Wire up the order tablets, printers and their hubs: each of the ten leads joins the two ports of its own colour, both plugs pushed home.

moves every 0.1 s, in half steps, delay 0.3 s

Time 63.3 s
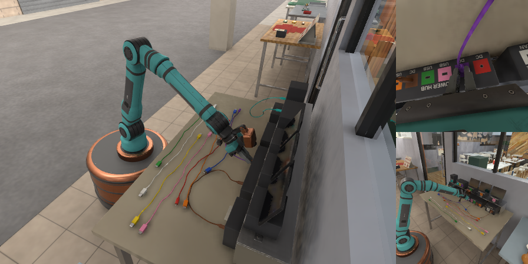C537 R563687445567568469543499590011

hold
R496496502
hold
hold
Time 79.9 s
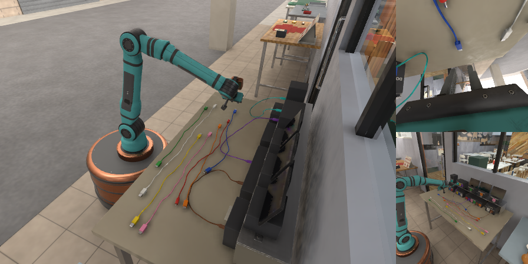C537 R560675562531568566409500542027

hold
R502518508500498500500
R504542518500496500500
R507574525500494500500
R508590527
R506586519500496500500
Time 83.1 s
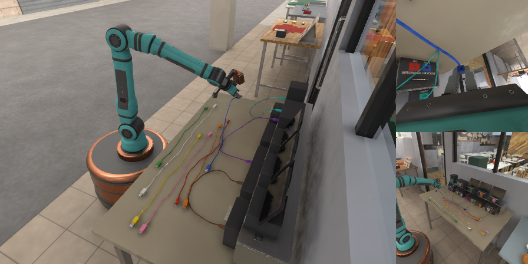C537 R567667565566568531458500591015

R540478478498548499500
R540478478500548500500
R541478479500548500500
R541478479500548498500
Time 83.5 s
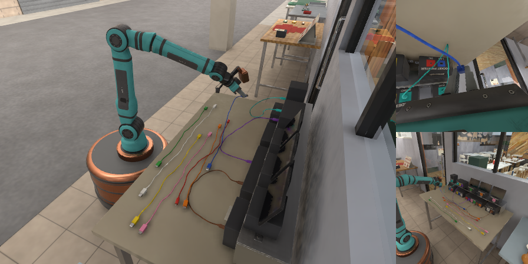C537 R573664561572568513483500599015

R542478478500548498500
R546486474500548498500
R554500471500546498500
R566530464498538499500
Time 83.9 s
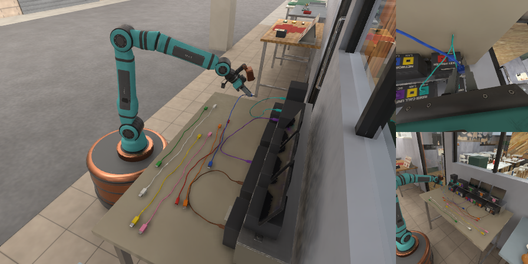C537 R581661558572569491512500599015

R572554463498528501500
R565560467500516500500
R548546475500508500500
R525524487
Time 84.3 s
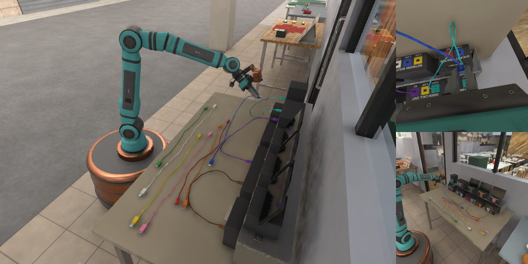C537 R593665551567568472539500592015

hold
hold
R497498499
hold
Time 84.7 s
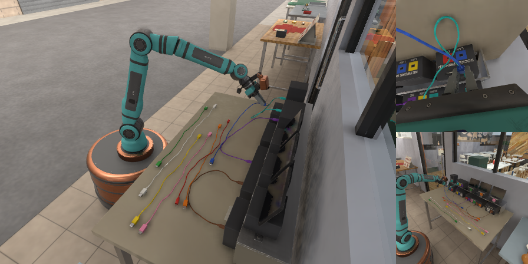C537 R600671548566568469542500591015

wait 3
R504522498499500498500
R509548496
R515568493
R514568491
R514556491
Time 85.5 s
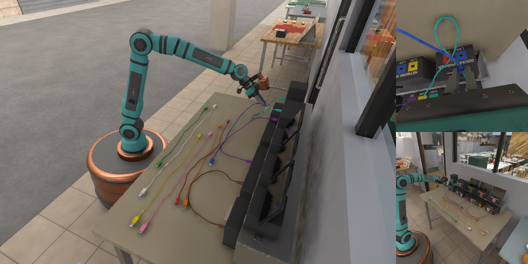C537 R600672548566568469542500591015

R512542492
R515522493
R514508491
R517502490
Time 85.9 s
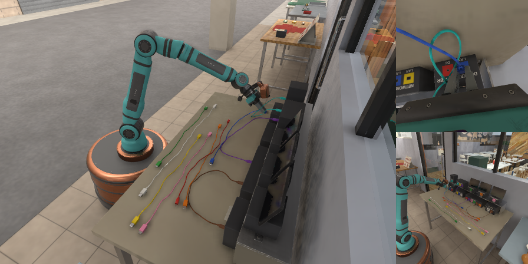C537 R603684547567568469542500591015

R521500488
R523498487
R523496487
R524496489
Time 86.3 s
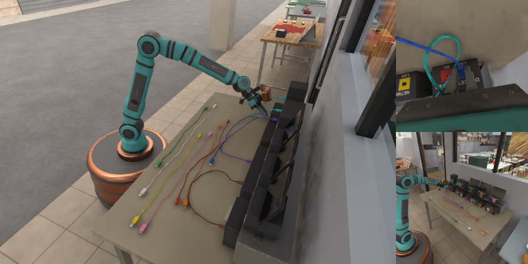C537 R606688545567568469542500591015

R522496490
hold
hold
R505498497
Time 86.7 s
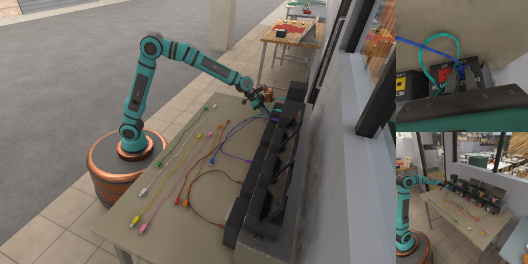C537 R609688544566569469542500591015

R496498502
hold
hold
hold
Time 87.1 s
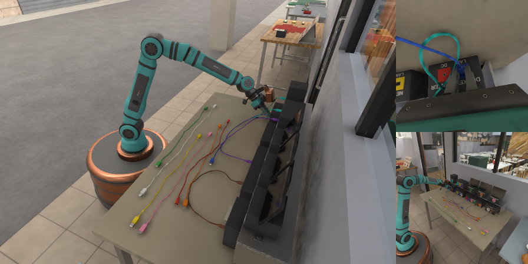C537 R609688544565569469542500591015

hold
hold
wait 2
R496496500500500500512
hold
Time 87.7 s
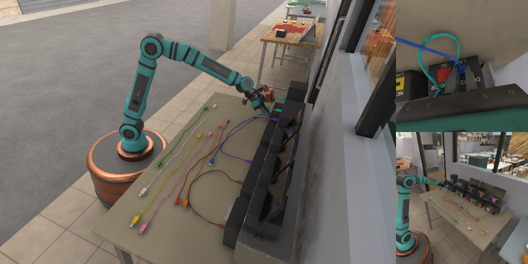C537 R609688544566568469542500591015

hold
R498498501
R493492503
R478478510
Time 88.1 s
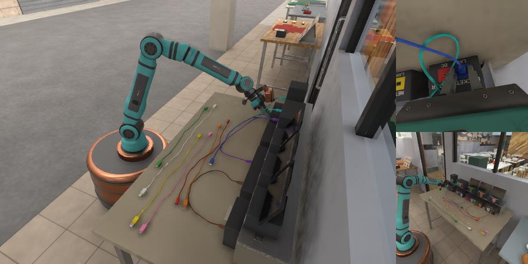C537 R609687544566568469542500591027

R457454518500496500500
R437432527500488500500
R427418533499478498500
R426416535502468499500
R429422532502460499500
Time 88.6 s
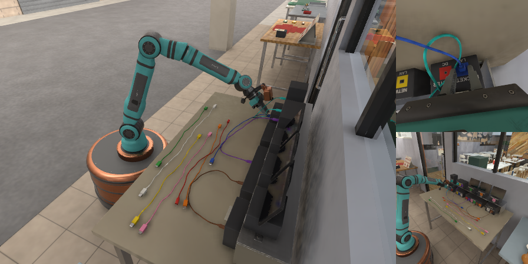C537 R604683546567568470541500591027

R432426529500456500500
R432434524500454500500
R434442517500454500500
R436456504500454502500
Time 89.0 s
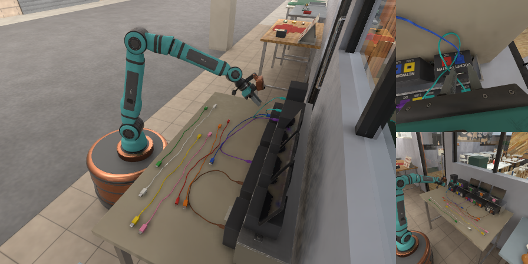C537 R593671551571568481526500597027

R440468493500454500500
R440478481502454500500
R442486471502454500500
R443492466500454500500
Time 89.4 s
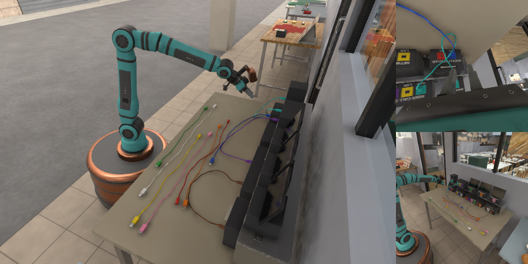C537 R581660554573568501498500600027

R443496464500456500500
R442498463500456500500
R442498462500456500500
R443502462500454500500
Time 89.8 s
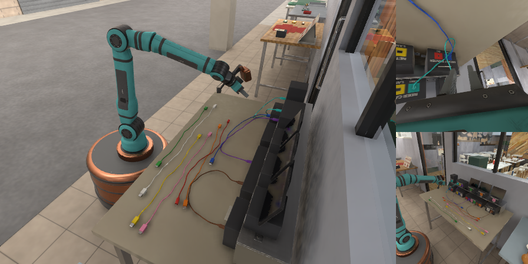C537 R570658549569568524467500594027

R446506465500454500500
R450514467500454500500
R456524472499456502500
R460536476499456502500
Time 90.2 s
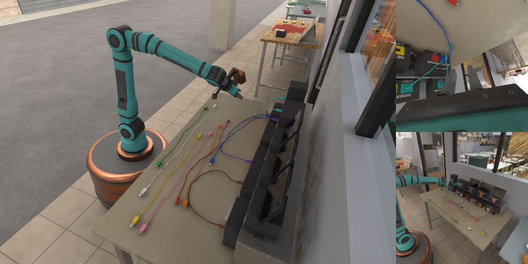C537 R559658542560567542442500582027

R466548480500454503500
R471554482500456503500
R476558485500456503500
R479552490498462501500
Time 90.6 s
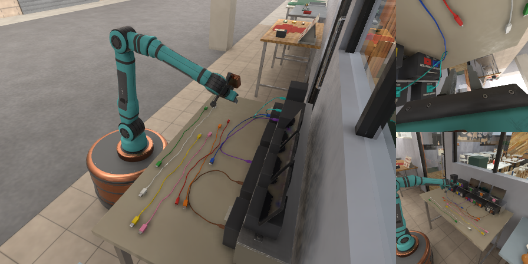C537 R552663537547568557422501563027

R483540491500470500500
R489524496500482500500
R493510499
hold
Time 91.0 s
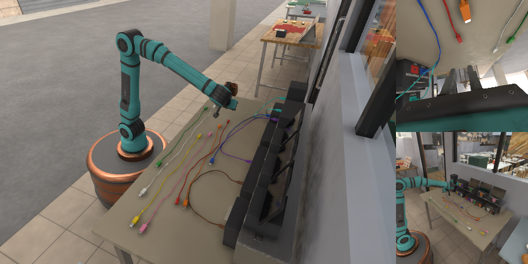C537 R548673534531568567409501541027

hold
hold
hold
hold
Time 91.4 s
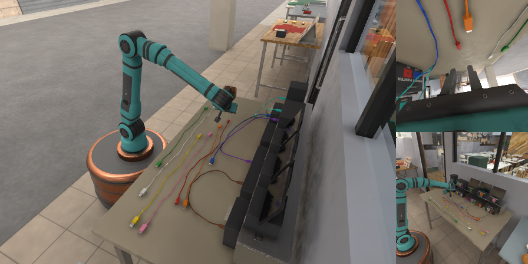C537 R547675534527568568407500536027

hold
R502518510
R505540519500498500500
R509572529
R510590531
R507586523
R502564512498500501500
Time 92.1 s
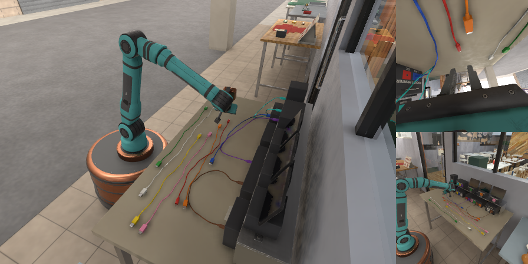C537 R548679536526568569407500536027

R500534504
hold
hold
R499498503
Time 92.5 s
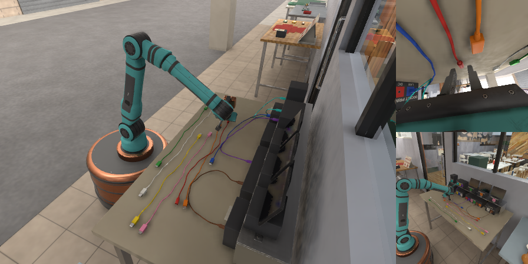C537 R549693539526568569406500535027

hold
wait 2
R498498501500500500473
hold
hold
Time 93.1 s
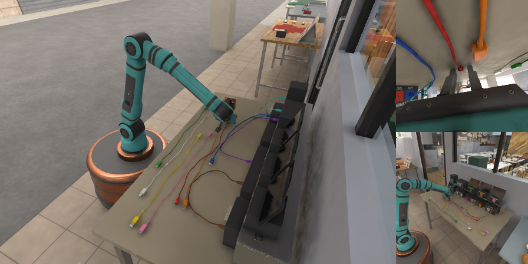C537 R549695539526568568406500535027

hold
R499488503500504500500
R499474503500512500500
R499452503500522500500
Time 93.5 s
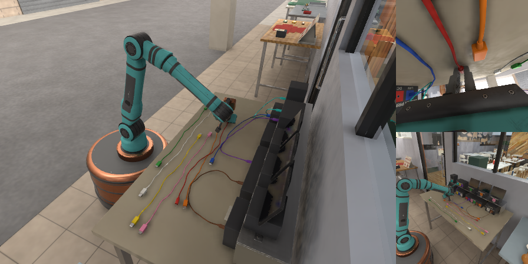C537 R549695539526568568406500535011

R498432501500534500500
R500416500499540498500
R500410500499544498500
R504412502499546498500
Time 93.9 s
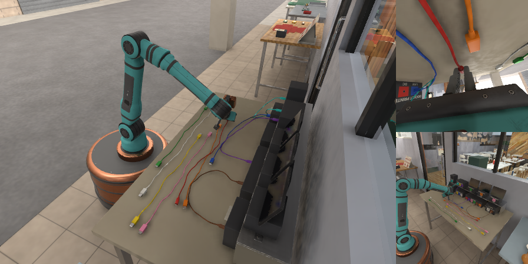C537 R549690539531568566410499543011

R511418505500548500500
R520428509500548500500
R529438511499546499500
R537448512499546499500
